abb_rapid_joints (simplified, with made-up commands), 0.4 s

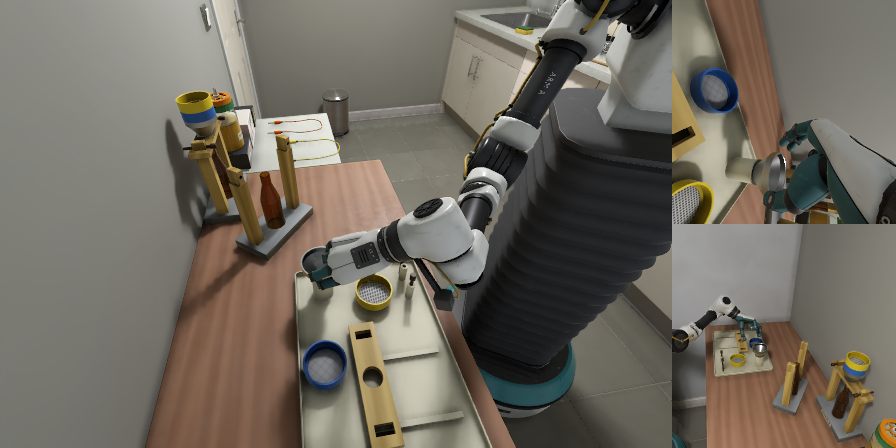R joints 28 16 69 -36 -82 24, 489 -504 154, -39 -47 -79, 74 -67 3, 65, tips 15 7 125, 24 87 126, 7 87 125, -10 40 66, -22 39 59. Torso joints 435. Base. Camera 816 -357 619, -66 -30 -69, -39 92 -3
MoveAbsJ [27.9,15.9,68.8,-36.0,-82.3,24.2], v10, fine, tool0;
g_MoveTo 65.4;
Set_thumb [15.3,6.7,124.6];
Set_index [23.8,86.7,125.6];
Set_middle [6.7,87.5,125.5];
Set_ring [-10.0,40.4,65.8];
Set_little [-21.7,39.1,59.1];
Set_torso [434.5];
Set_base [0.0,0.0,0.0];

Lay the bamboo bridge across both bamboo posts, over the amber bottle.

MoveAbsJ [32.8,11.9,61.9,-31.0,-78.1,40.3], v200, fine, tool0;
g_MoveTo 65.8;
Set_thumb [15.3,6.4,124.6];
Set_index [23.8,86.9,125.6];
Set_middle [6.8,87.7,125.5];
Set_ring [-10.0,40.4,65.6];
Set_little [-21.5,39.2,59.2];
Set_base [0.0,-0.1,0.0];
